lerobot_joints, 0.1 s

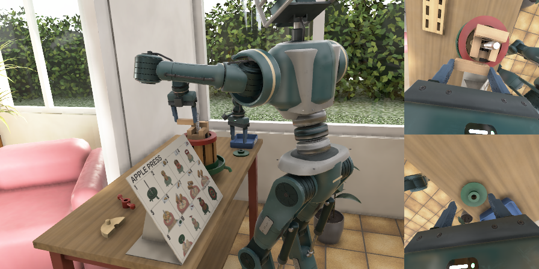R joints 68 35 -92 81 -106 72 -42, 498 -181 92, 0 2 -100, 100 2 0, 74. L joints 109 56 -112 115 -83 68 -3, 432 203 295, 11 -17 -98, -86 -50 -1, 75. Torso joints 438. Base. Camera -655 1003 648, 74 -60 -30, -65 -76 -6
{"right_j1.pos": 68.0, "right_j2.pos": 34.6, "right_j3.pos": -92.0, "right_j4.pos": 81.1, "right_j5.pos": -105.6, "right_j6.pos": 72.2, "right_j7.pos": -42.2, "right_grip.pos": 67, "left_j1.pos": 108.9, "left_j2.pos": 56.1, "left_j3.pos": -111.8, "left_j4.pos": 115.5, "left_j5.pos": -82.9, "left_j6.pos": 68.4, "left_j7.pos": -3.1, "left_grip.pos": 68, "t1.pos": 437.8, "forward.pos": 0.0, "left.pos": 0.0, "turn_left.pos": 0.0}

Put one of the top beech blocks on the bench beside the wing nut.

{"right_j1.pos": 72.6, "right_j2.pos": 33.5, "right_j3.pos": -91.7, "right_j4.pos": 86.0, "right_j5.pos": -102.0, "right_j6.pos": 76.1, "right_j7.pos": -41.5, "right_grip.pos": 82, "left_j1.pos": 108.9, "left_j2.pos": 61.1, "left_j3.pos": -113.0, "left_j4.pos": 110.4, "left_j5.pos": -81.3, "left_j6.pos": 69.6, "left_j7.pos": -13.4, "left_grip.pos": 60, "t1.pos": 437.3, "forward.pos": -0.2, "left.pos": 0.1, "turn_left.pos": 0.0}
